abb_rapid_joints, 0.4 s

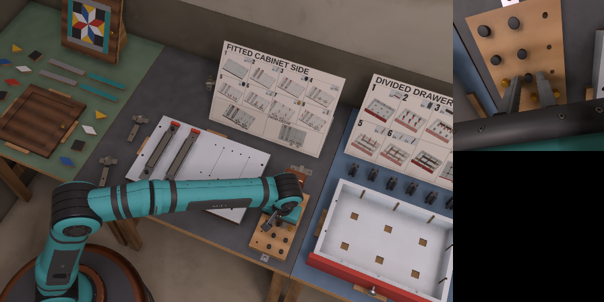R joints 68 17 87 0 76 -56, 347 -708 38, 0 0 -100, 20 98 0, 26. Camera -249 -678 1425, 51 11 -85, 21 -98 -1
MoveAbsJ [68.0,17.1,87.0,0.2,75.7,-56.4], vmax, fine, tool0;
g_MoveTo 26.2;

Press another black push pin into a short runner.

MoveAbsJ [68.1,17.2,87.6,0.2,75.0,-56.5], vmax, fine, tool0;
